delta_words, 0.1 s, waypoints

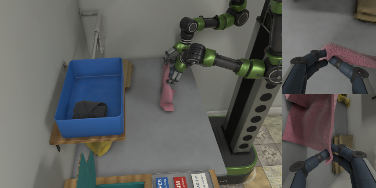R 125 811 1122, -70 67 -24, -68 -73 -3, 0, tips 0 -6 141, 12 7 144, -12 6 144. L 126 805 961, -43 90 -2, -4 0 100, 0, tips 0 7 142, 12 -10 145, -12 -9 145. Base. Camera 1001, -2 68 73, 100 3 0

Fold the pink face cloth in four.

R left 41 down 33 near 2 tipright 3 open 1t500515492i500490495m500489495 L left 41 down 33 near 1 tipright 3t500485492i500514494m500514494 B500500500
